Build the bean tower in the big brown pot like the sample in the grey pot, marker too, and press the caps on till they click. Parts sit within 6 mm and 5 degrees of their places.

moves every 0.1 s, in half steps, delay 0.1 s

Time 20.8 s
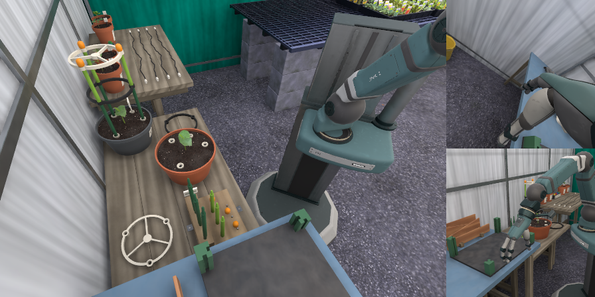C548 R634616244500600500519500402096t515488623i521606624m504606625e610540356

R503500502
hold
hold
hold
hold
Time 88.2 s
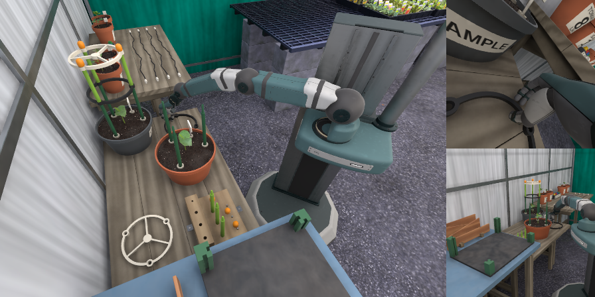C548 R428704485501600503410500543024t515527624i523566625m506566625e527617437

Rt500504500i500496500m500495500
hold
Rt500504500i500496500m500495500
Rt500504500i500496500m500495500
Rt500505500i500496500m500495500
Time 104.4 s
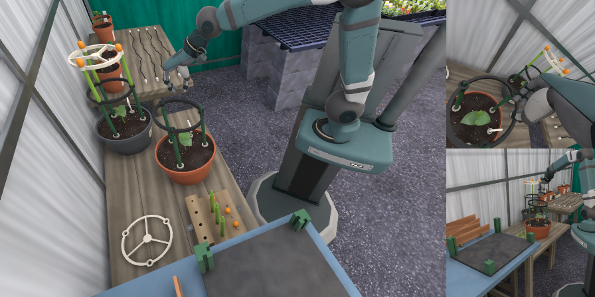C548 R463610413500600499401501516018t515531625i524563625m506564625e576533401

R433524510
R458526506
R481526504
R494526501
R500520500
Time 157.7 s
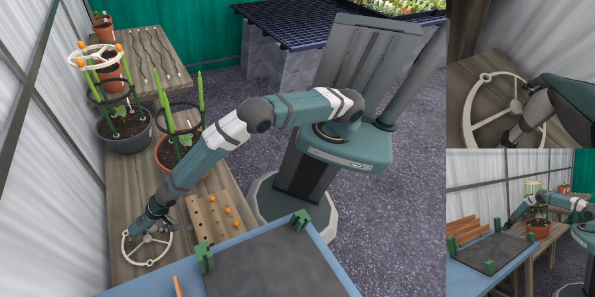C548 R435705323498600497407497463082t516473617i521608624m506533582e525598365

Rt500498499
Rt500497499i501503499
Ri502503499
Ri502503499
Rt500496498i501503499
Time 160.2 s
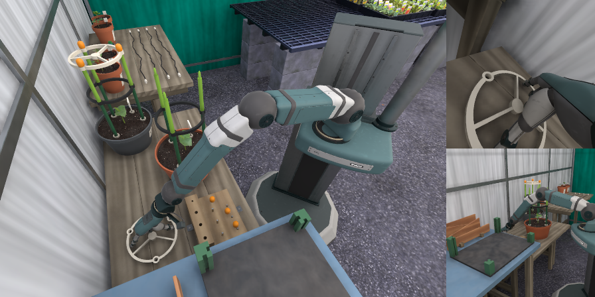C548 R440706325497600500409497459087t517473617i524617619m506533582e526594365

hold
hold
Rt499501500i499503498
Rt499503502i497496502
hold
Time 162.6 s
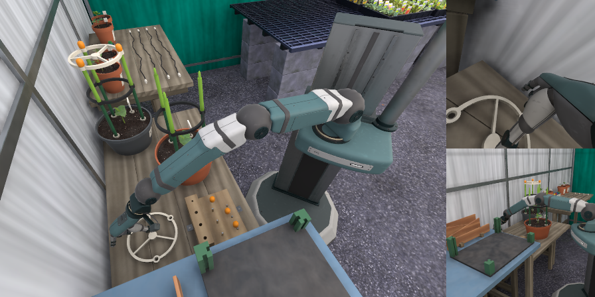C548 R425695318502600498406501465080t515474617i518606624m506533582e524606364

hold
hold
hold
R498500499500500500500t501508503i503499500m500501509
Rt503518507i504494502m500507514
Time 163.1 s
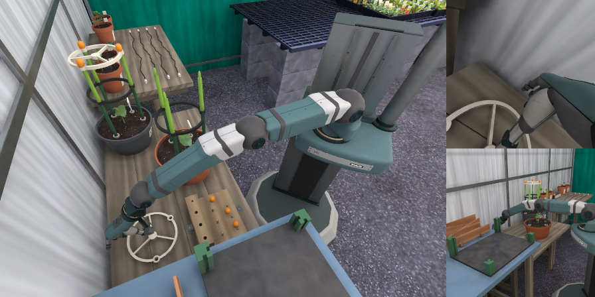C548 R422697317501600497406500466080t515474617i518606624m506533582e523613364

Rt504521506i504479504m499510515
Rt504525506i502484503m499512514
Rt502518504m499513514
Rt501508503m500514513
Rt501507501m500511510
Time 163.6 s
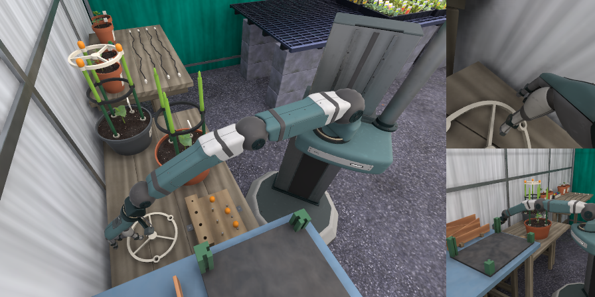C548 R422697317501600497406500466046t520504627i522581629m505547605e523614364

Rt501513499m500508508
Rm499506507
Rt501512497m499505506
Rt501508498m500505506
Rm500506505
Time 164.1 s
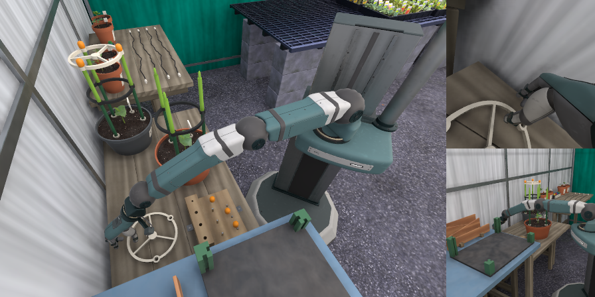C548 R422697317501600497406500466036t521520626i522580629m504562620e523614364

Rt494504499i502517497m502503504
R498506506498504499500i502512496
R495516511496508499500
R494526513496510499500t498501500i501501497m501500500
R494530508496508499500i500494499
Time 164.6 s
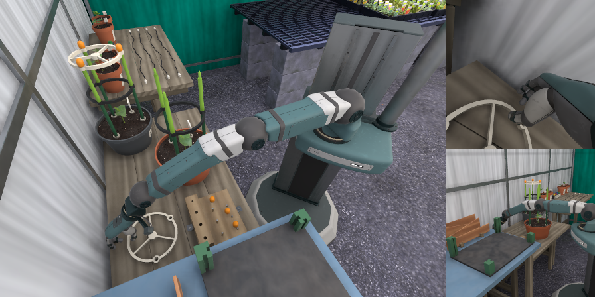C548 R421698318502600495405500468037t516527625i523591627m506566626e523615365

R497526505i500489500
R499522502i500489500
Ri500489500
R500504500i500488500
Ri500488500
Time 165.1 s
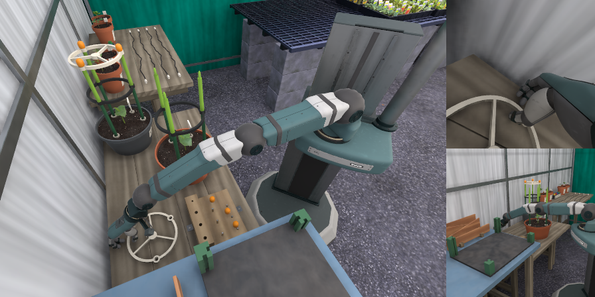C548 R420704319502600493404500471030t515527625i524578626m507566625e523622366

Rt500508498i500498499m500497499
Rt501520494i499496498m499489497
Rt503532487i499490496m499483493
Rt505536481i498483495m499481491
Rm499483491
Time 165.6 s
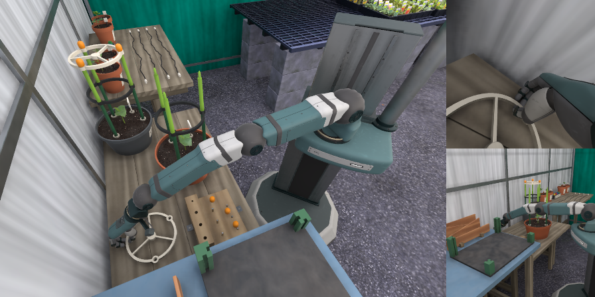C548 R421704319502600493404500471005t516542621i523565623m506559623e523622366

R500496500i498486496m498481491
R504482501t500527484i498484494m496480490
R508466503i498483494m497480490
R511452502t500529483i499482493
R516446506
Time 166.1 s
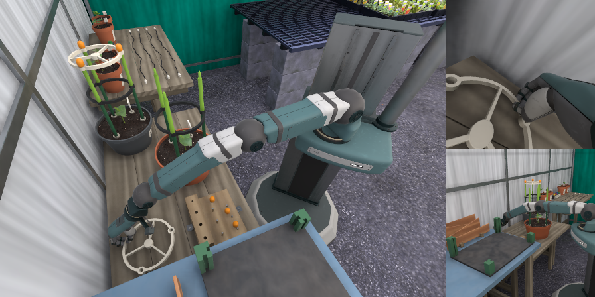C548 R421701320502600493404500471000t520545620i522564624m507557624e523616365

R526432512
R534418521
R543406529501502498500
R549404535
R553402540499504497500t499529483i498483494m498481489
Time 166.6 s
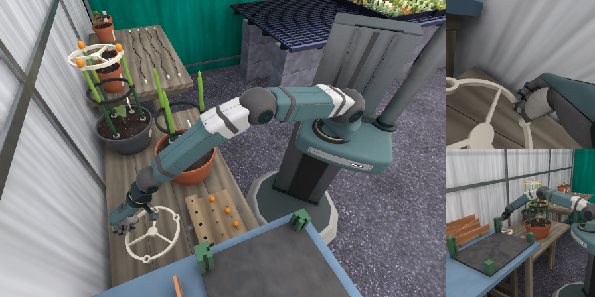C548 R428683324501600493404499472000t519545621i523564624m507557624e526589367

R553402540
R553402540501504498500
R553402540
R552402542501504498500t498529482
R552402542
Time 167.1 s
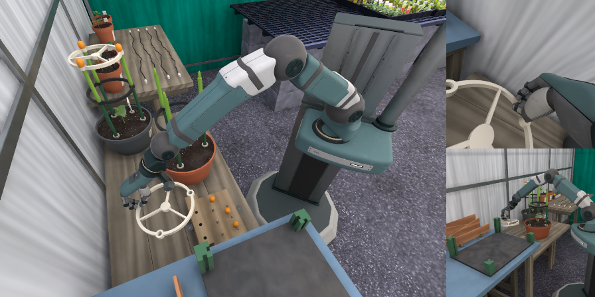C548 R442658334501600493403499475000t519545621i523563624m506556624e540561374

R552402542501504498500
R550402543501504498500
R549402542499506497500
R546402543499506497500
R543400543501506498500
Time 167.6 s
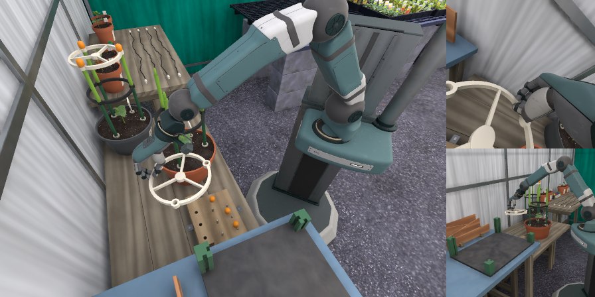C548 R455633345500600493402499478000t518545621i523563624m506557624e558543383

R541398547501506498500t497529483
R538398547501506498500
R534398549501508498500
R528400555501510498500
R520400559501510498500
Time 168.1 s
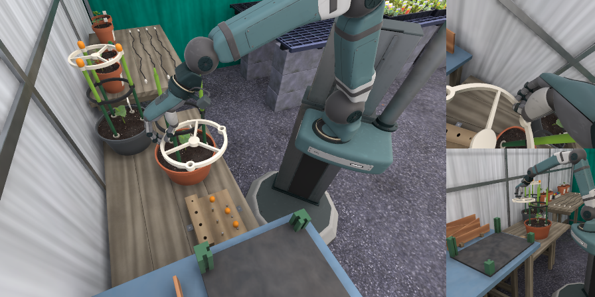C548 R466608356500600493401499484001t517544621i523563624m506557624e576533390

R510402564501512498500
R498406571501514498500
R483418580501516498500
R468432587501518498500
R454450594501520498500
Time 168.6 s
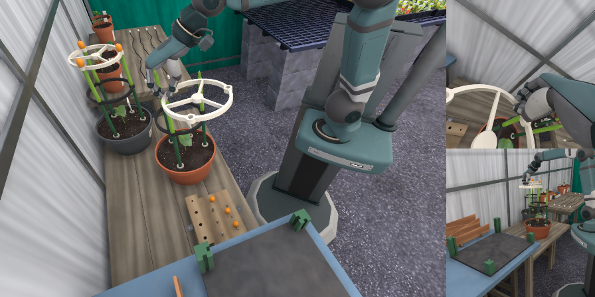C548 R467584373500600493400500495001t517544621i523562624m506557624e584531394

R442466598500520500500
R434484598500520500500
R432498594500518500500
R436508585500516500500
R447514573502512501500
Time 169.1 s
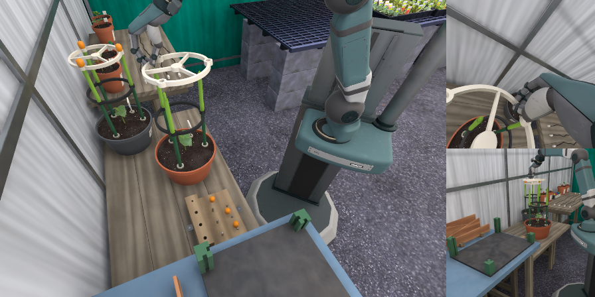C548 R453576397500600493401500512001t517544621i523562624m506557624e570535398

R464518550502508501500t497530482i499485494m499480488
R480522530
R491528513
R498532506
R502522501
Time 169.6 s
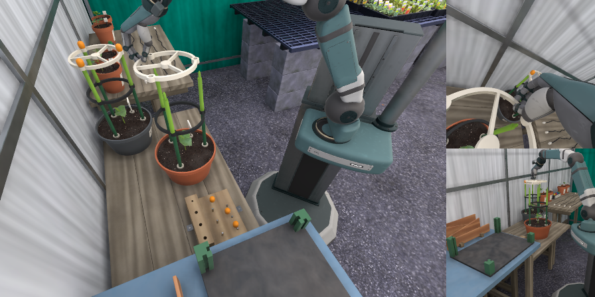C548 R444581408499600493402500519001t516544621i524562624m505557624e561540401

hold
hold
R500500500
hold
hold
hold
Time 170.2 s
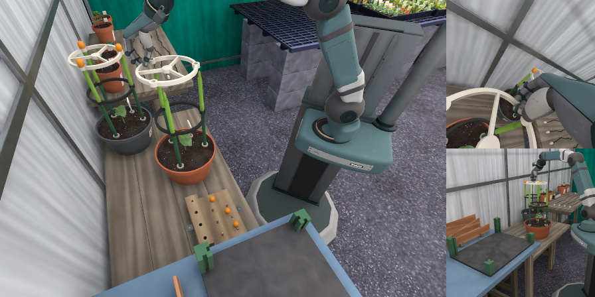C548 R444584408499600493402500519001t516544621i524562624m505557624e562539401

hold
Ri497487494m499479487
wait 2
R503502499502498501500
R506504499506492502500
R508506498509488501500
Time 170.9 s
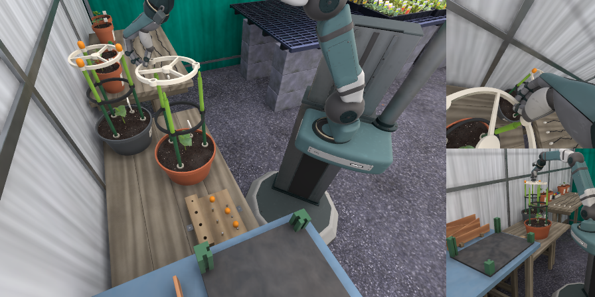C548 R444584408498600494402500518001t516544621i523562623m506557624e562539401

R507508497511486502500
R506508499511486502500
R506508499508490503500
R503510499504494501500
R501512498
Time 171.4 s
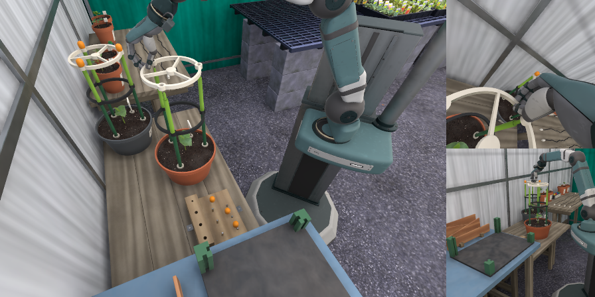C548 R445586408496600502400496507001t516544621i523562623m506557624e565538401

R500514500
R500514500t498529483
R500514500
R500514500497502501500
R501510503497504501500
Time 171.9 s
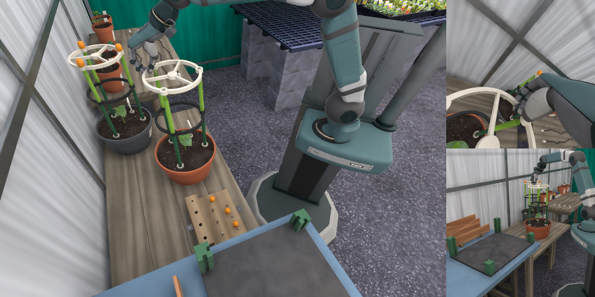C548 R446590408497600503400496506001t516544622i523562623m506557624e565538401

R501506506496506499500
R501504506
hold
hold
hold
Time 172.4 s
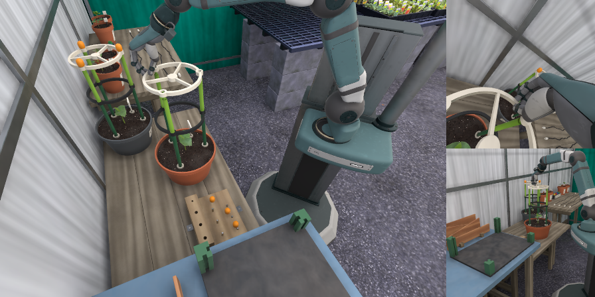C548 R446592409497600501401497509001t516544622i523562623m507557624e565538401

hold
R500500500499500502500t498516493i499493498m499488494
Rt500499500i500499500m500499500
R500500500500500500500t500498500i500502500m500502500
Rt499497500i500504500m500504500
Rt499491501i500507501m500507500
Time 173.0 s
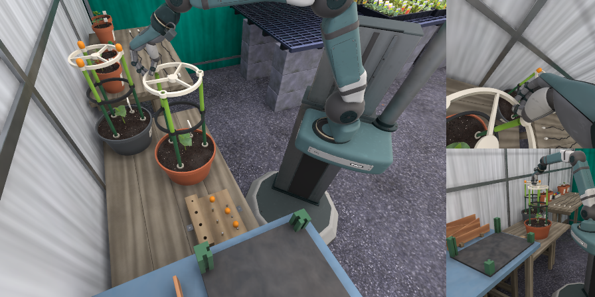C548 R446592409496600501401496510005t517541622i523563624m507559625e565538401

Rt499487501i501508501m500507500
Rt499489501i501504501
Rt499494502i501498501
Rt500498501i500495500
Rm500500501
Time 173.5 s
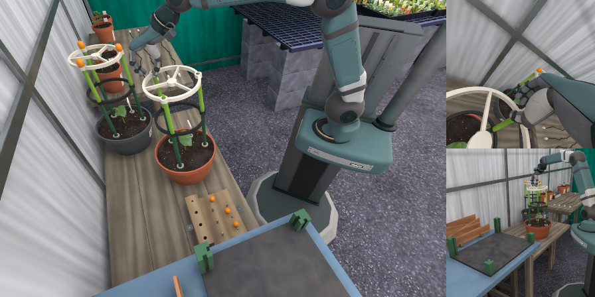C548 R446592409496600501401496510026t515528624i524570625m507567625e565538401

Ri500498500
hold
hold
R500484500t500503499m500497499
R500468500t501517495i499493498m499491496
R503460499t500507499i500497500m500496499
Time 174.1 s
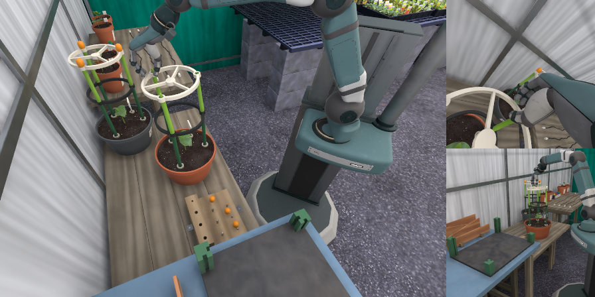C548 R446591409496600501401496510023t515528624i524566625m507566625e565538401

R507462500t502518494i499490498m500491497
R522466500t500498501i500500501m500500501
R542470502t499490503i501503501m500504502
R570470503499502497500
R589470504501502496500
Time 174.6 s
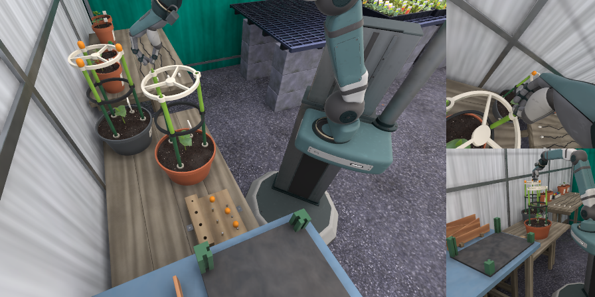C548 R450582409496600501401496510008t516538622i523561625m506560624e569536401

R599480503501502496500i500501500
R600494502501502496500
R594510500498504496500
R582520500498504496500
R560524499
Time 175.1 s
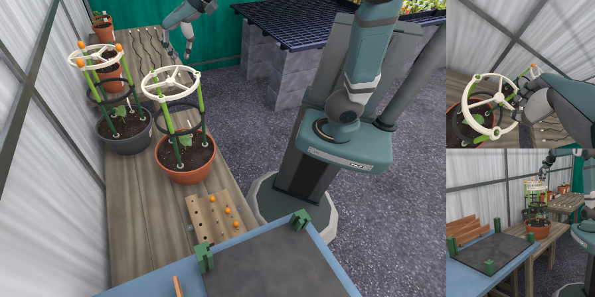C548 R474578410499600501401498512018t515530624i524563625m506563625e592530398

R536522500499502497500
R516526501
R504528501
R500520500
hold
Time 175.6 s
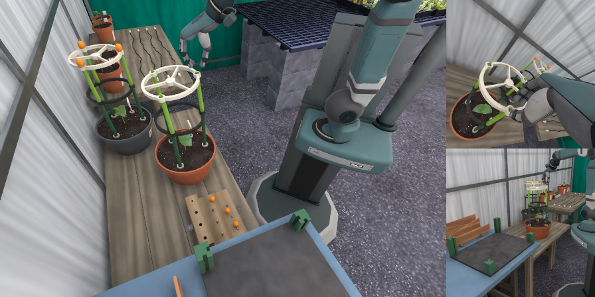C548 R483585410500600500401500514018t515530624i524563625m506563625e600529397

hold
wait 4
R500504500t500504500i500496500m500495500
R500510500
R498514499t500504500i500496500m500495500
R498514499t500503499m500498499
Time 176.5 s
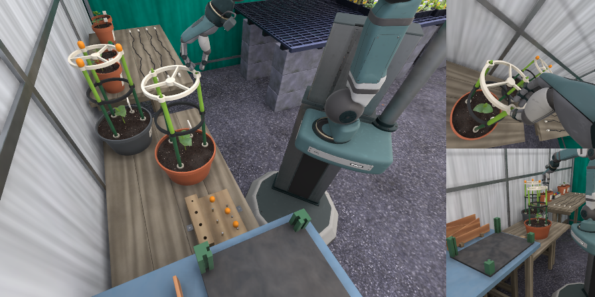C548 R483587410500600500401500514012t515533624i524561625m506560625e600529397

R500516500t502516494i498492497m499493496
R500518500t501505499i499497499m500497499
R500520500t501514495i499493497m500493497
R501520498t502520490i498490496m499490495
R500520500t502518491m499491496
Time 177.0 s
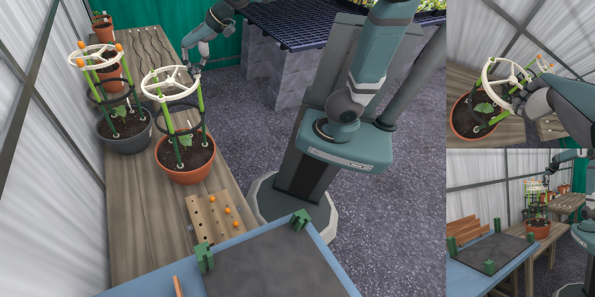C548 R483590409500600500401500514000t516544621i523554623m506553623e599529397

Rt501510496i499495499m500496499
Rt502508497m501499500
Rt500490504i502504502m501508503
Ri502505502
R502516501i502506503m501508504
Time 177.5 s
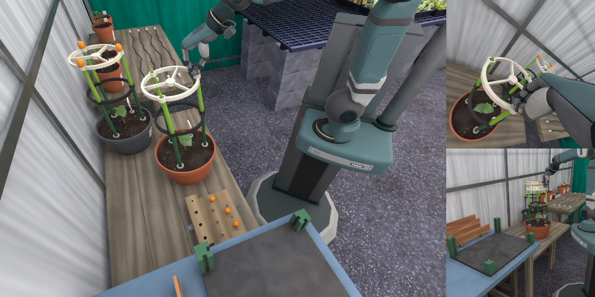C548 R483591409499600500401499514000t516545621i523554624m506550622e599529397

R502520504t499492503m500505503
R507526507t499493502i501506502
R508532510499502497500t500498500i501507502m500504502
R508534510t500501500m501505502
Ri502509503
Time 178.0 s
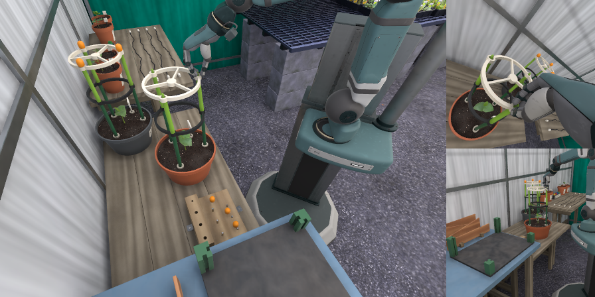C548 R484592411498600500401498514005t515535625i523554624m506555624e600529397

R496502499500500500500t500501500m501506503
Ri502511504
Rm501504503
hold
Ri500502500m500501501
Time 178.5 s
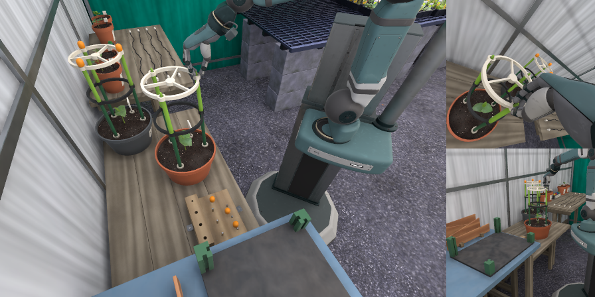C548 R484592411497600500401497515009t515536625i525561627m507560626e601529397

Ri499495498
Rt500497500i499497498m500506501
R501504498t500485500i499510499m500520500
R499502497t500485500i500513500m499523500
R498500499m499522500
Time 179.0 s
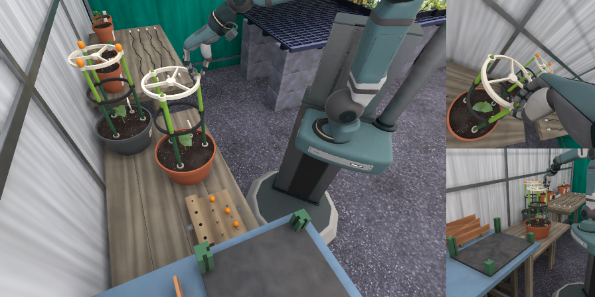C548 R484592411498600500401498515016t515532625i524563626m507563625e601529397

R498496499
R500482500t500498500m500497500
R501466498m501491500
R500452493
R501444481498498499500m500496500
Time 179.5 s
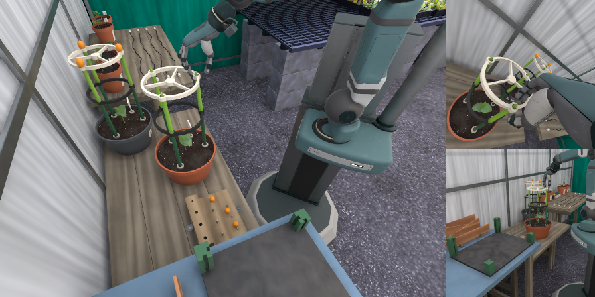C548 R484589411498600500401498515040t515521625i524573626m506578625e601529397

R505454453496494499500m500498500
R511470423494490501500
R514494399492488502500
R517514389490486501500
R517534389488488499500
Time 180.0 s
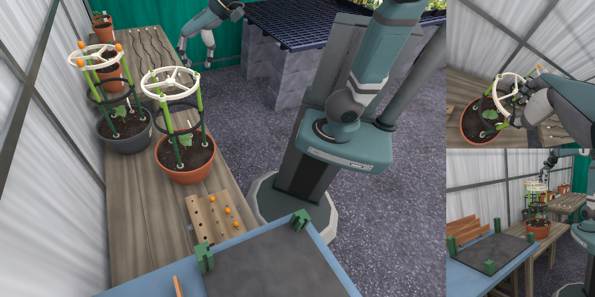C548 R486579397498600496400498509038t515520625i524573626m507573625e605529397

R518548390487490498500
R519560395486492500500
R519570402486494500500
R520582412484498499500
R519592421484500499500
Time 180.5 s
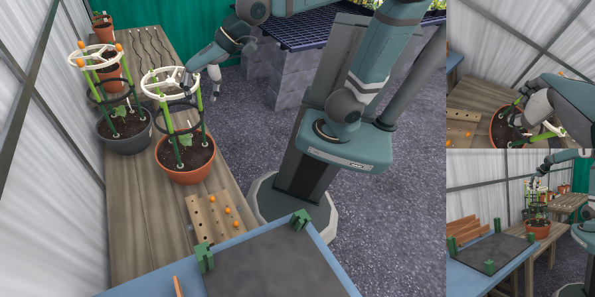C548 R490592371499599486400499501038t515520625i524573626m507573625e606529398

R518600433484504499500
R518606445484506499500
R517610456486506500500
R515614467486508500500
R513616477486510500500
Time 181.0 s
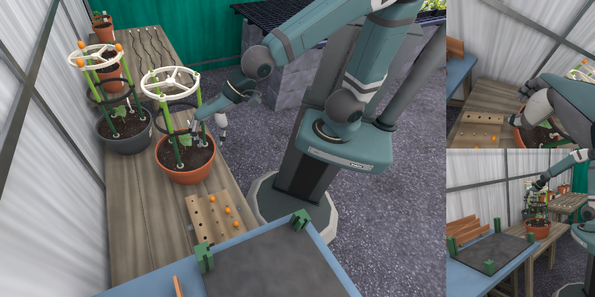C548 R495617355499596473400500504038t515520625i524573626m507573625e600529396

R512616486487510501500
R509616497487512501500
R509618504487514501500
R507618512489514502500
R505616518489514502500
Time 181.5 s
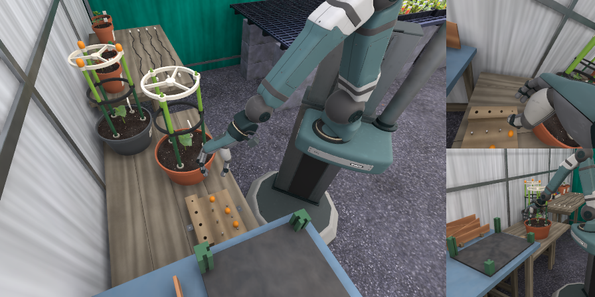C548 R497647352495592462401501514038t515520625i524573626m507573625e582532390

R505616525492516502500
R504614529492516502500
R503612536492516502500
R501610539493516503500
R498596535493514503500
